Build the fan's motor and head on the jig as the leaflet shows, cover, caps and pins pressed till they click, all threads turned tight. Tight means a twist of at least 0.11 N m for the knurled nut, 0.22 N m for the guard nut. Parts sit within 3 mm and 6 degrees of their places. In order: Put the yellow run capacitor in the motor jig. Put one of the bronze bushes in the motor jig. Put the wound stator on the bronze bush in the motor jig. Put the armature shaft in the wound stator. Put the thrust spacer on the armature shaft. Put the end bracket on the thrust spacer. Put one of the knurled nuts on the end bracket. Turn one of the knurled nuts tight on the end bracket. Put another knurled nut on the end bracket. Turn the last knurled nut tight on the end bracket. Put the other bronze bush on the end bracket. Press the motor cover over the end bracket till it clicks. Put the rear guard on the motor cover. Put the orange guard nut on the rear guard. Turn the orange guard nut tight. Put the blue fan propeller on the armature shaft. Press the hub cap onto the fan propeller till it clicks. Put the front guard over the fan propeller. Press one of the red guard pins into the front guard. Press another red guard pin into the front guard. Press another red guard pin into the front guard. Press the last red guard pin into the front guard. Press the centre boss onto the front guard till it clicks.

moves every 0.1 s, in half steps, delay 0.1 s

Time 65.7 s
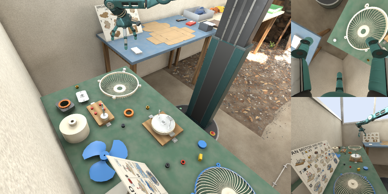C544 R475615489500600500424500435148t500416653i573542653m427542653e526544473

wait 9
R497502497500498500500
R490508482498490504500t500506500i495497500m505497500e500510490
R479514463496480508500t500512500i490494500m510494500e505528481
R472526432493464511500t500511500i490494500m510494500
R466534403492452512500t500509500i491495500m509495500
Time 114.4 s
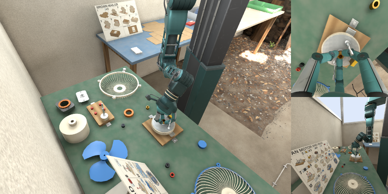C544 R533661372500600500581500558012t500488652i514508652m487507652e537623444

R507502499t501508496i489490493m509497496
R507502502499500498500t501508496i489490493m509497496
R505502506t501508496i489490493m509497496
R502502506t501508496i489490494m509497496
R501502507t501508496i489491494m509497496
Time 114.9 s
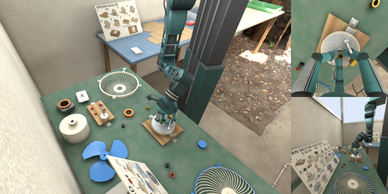C544 R533661373500600500581500558012t500488652i513508651m487508652e537623445

R498502507t501508496i490491494m509497496
R495502507t501508496i490491494m509497496
R494502502t501508496i488490492m510497496
R493504501t501508496i487489492m510497495
R493504498t501508496i487490492m511496495
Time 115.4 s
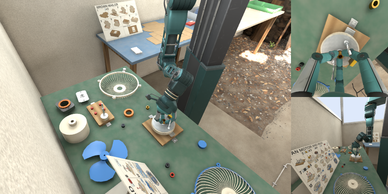C544 R533661373501600499581500558012t500488652i513508652m486508652e537623446

R496502495t501508497i489491494m511496495
R499502496t501508497i489491494m512496495
R502502496t501507496i489491493m512496494
Rt501507496i489491493m511496495
R502502499t501507496i489491493m511496495
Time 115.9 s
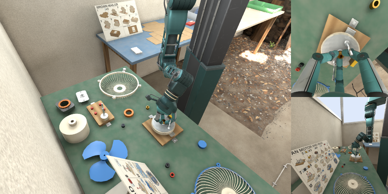C544 R533661373500600500581500558012t500489652i514508652m486508652e537623445

R503502500t501507497i488490493m511497495
R501502502t501507497i488491493m511497495
Rt501507497i488491493m511497495
Rt501507496i489491493m511497495
R498502501t501507496i489491493m511497495
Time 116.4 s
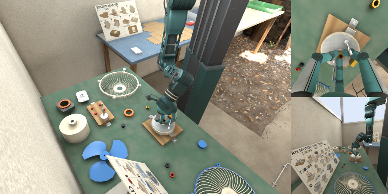C544 R533661373500600500581500558012t500488652i514508652m487508652e537623445

Rt501507496i489491493m511497495
Rt501507497i489491493m511497495
Rt501507497i489491493m511497495
Rt501507497i489491493m511497495
Rt501507497i489491493m511497495
Rt501507497i489491493m511497495
Rt501507497i489491493m511497495
Rt501507497i489491494m511497495
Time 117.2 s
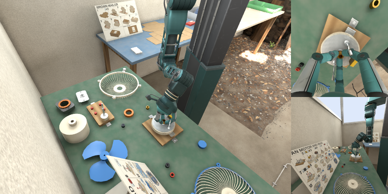C544 R533661373500600500581500558012t500489652i514508652m487508652e537623445

Rt501507497i488491494m511497495
Rt501507497i488491494m511497495
Rt501506497i490492494m510497495
R500502500t500503499i496497498m504499499
Rt500499500i501500500m499500500
Ri501501500
Rt500498500i502501500m498501500
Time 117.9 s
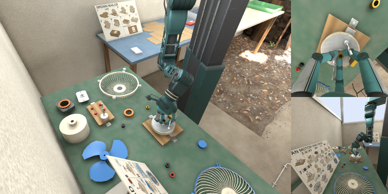C544 R533661373500600500581500558014t500487652i515509652m486508652e537623445

Rt500498500m498501500
Rt500496500i503502500m496502500
Rt500496500
Rt500496500i501500500m499501500
Rt500497500i499499500
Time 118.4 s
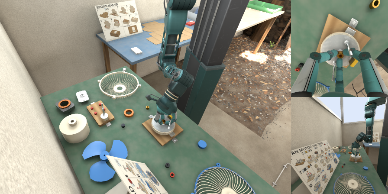C544 R533661373500600500581500558022t500483652i518511652m482510652e537623445

Rt500497500
R500488500i499500500
R498474501
R500462500
R500460500
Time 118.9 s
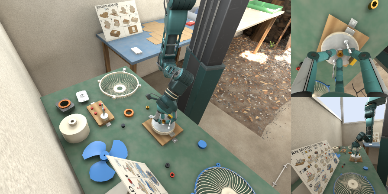C544 R533658373500600500581500558023t500480652i517510652m483510652e537623444

R500468500
R500480500
R500492500
hold
hold
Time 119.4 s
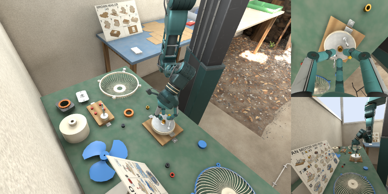C544 R533652373500600500581500558023t500480652i517510652m483510652e538623442

R490476503500504500500t500495500i505503500m495503500
R472450507500512500500t500489500i510506500m490506500
R437438516500526500500t500484500i514508500m486508500
R405444524502540499500t500483500i516509500m484509500
R385454531500550500500t500482500i516509500m484509500
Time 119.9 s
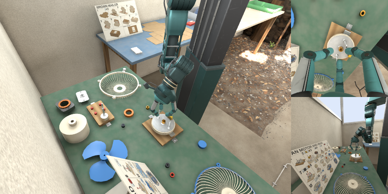C544 R524643375501600499588500548047t500467652i527516652m472516652e540624436

R375466534501554502500t500482500i517510500m484509500
R370482535501554502500t500482500i517510500m484509500
R369494536501556502500t500485500i514508500m486508500
R369502536501556502500
R369502536503556503500
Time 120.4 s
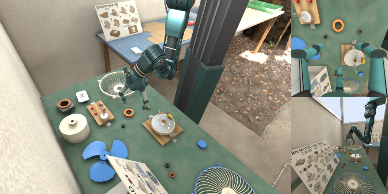C544 R489637385502600499600498497103t500440652i551530653m449530652e534623424

R369498536503556503500
R368494535501556502500
R368492535501556502500
R368490535501556502500
R369488536503556503500
